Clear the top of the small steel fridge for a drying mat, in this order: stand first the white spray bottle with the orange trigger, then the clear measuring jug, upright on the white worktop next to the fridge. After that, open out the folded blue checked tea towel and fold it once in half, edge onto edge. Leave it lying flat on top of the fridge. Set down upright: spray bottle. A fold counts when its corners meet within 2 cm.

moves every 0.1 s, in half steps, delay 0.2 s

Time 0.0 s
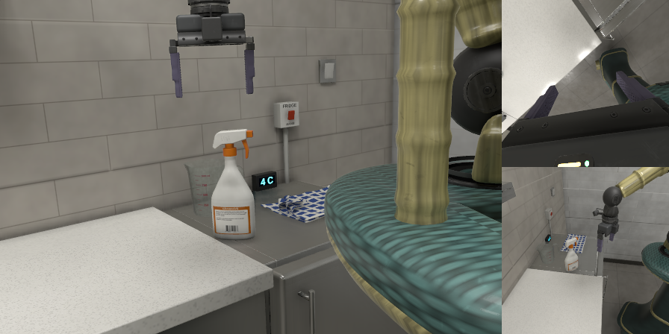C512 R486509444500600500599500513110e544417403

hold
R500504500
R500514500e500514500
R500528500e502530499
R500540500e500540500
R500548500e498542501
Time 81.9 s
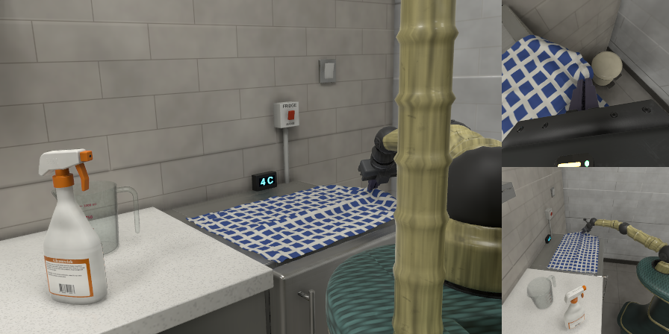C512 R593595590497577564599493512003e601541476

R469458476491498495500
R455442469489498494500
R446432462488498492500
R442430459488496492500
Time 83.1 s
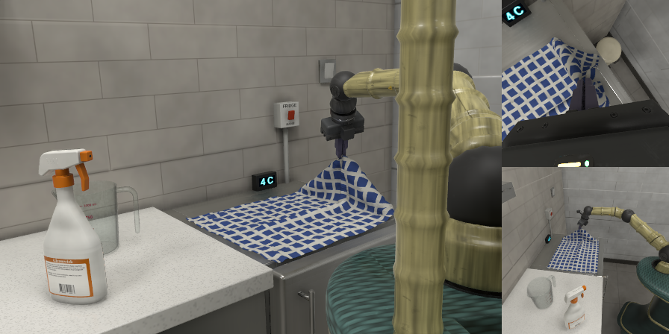C512 R561560567506589546596482522003e594508472

R418468441489490489500
R412480438489490489500
R412494437491490489500
R412506438493490488500
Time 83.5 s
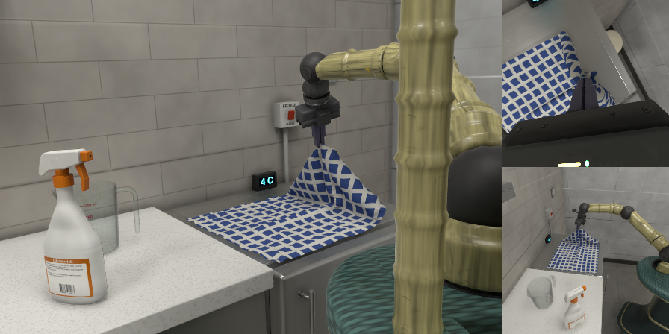C512 R543551555511591539593476529003e584500471

R416522441493488488500
R424532445493488488500
R428544449495490489500
R433550452495490489500
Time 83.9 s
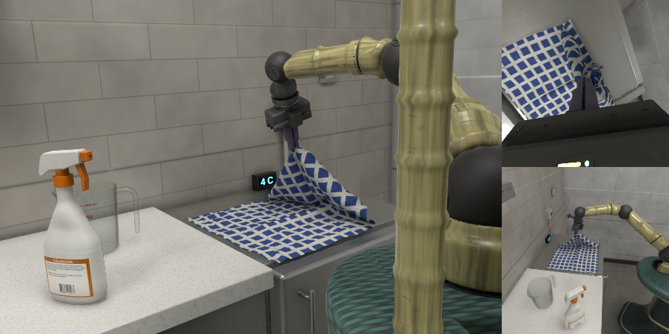C512 R524554542516592535587470538003e573498471

R436552455496490491500
R442548459497492493500
R458536470498494494500
R475522480498496496500
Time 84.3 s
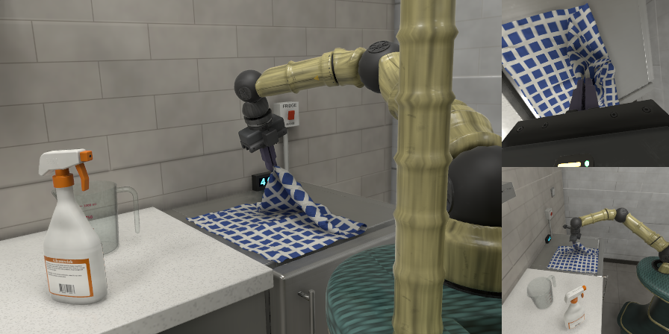C512 R510565531521592534582464545003e563502472

R489510489499498498500
hold
R500500500
hold
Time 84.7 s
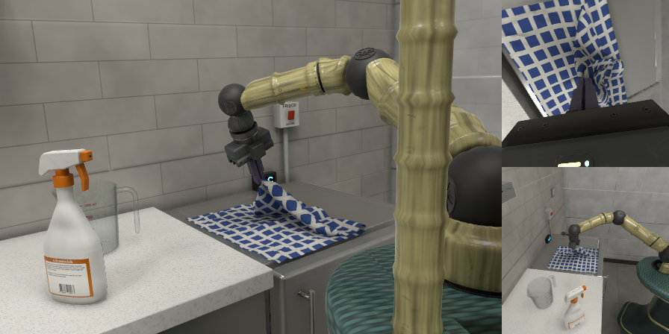C512 R505569528523591534580463548003e560504472

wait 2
R494506496
R487518490499498498500
R477536479500496496500
R467550472500494496500e474528506
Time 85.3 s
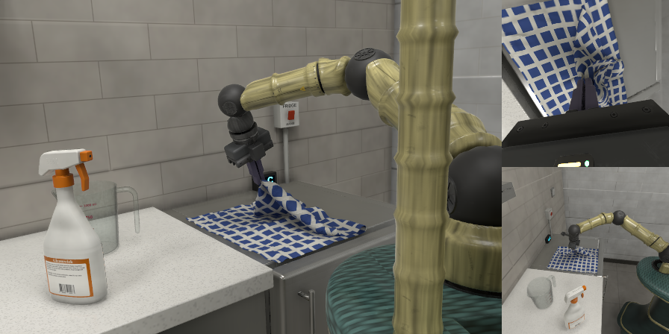C512 R504570527523591534579463548003e558505472

R464556469498494496500e473534507
R464556469498494496500e467534505
R470552473500494496500
R474546478
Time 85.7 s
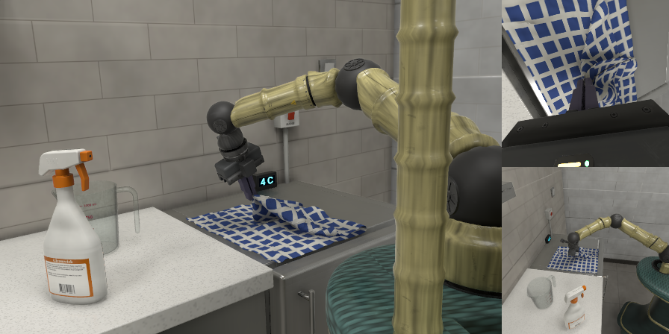C512 R497581521524591534576460551003e552511473

R479544480501496497500
R482542483
R486536486499496498500
R490524491500496500500
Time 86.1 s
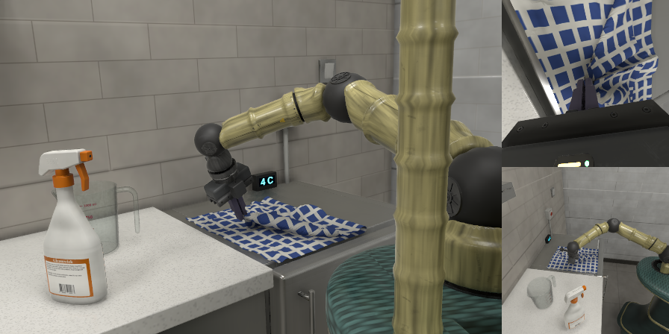C512 R491592517525590536573458553003e547516473

R494512496
hold
hold
hold
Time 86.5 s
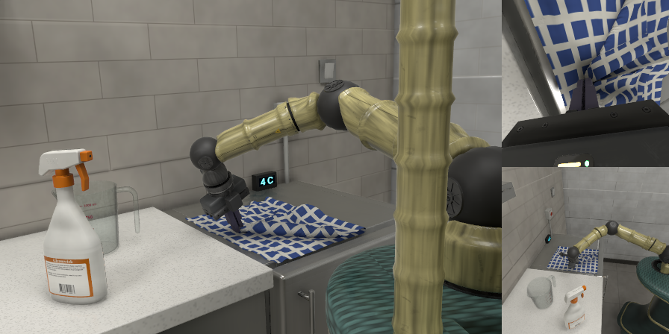C512 R490596515525590536572458555003e546518473

R499500498500500500528
hold
hold
R502498499
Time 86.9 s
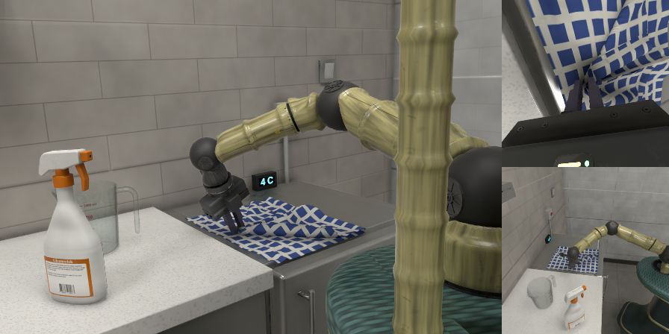C512 R489596515525590536573458555031e546518473

hold
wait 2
R495486498498500501500
R491472495497502503503
R493462499497508508500
